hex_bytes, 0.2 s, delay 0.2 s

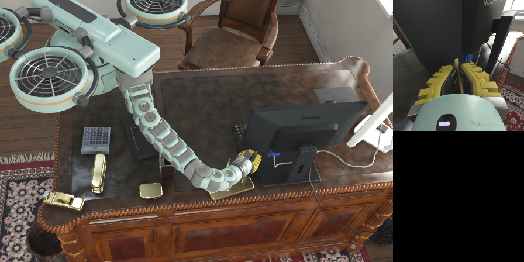R 325 1331 911, 65 24 72, 75 -5 -65, 5. Camera 1503, 6 79 61, 100 -8 0

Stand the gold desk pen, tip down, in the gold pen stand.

8007F0800800800800FFF
